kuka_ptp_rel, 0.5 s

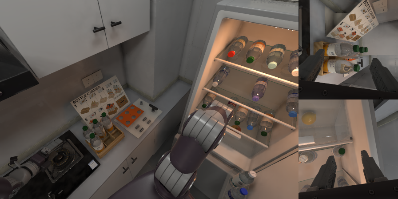R joints 80 40 62 88 -24 -78 -4, 222 -594 1007, 53 -77 -36, 82 57 1, 52. L joints 21 36 45 82 -77 -60 -97, 539 168 1079, 60 -67 -43, -6 -58 82, 94. Torso joints 883. Base. Head -36 46. Camera 7 -49 1760, 56 -41 -72, -59 -81 0

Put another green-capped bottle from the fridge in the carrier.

R: PTP_REL {A1 11.09, A2 15.70, A3 -8.89, A4 -20.13, A5 2.62, A6 2.16, A7 5.34}
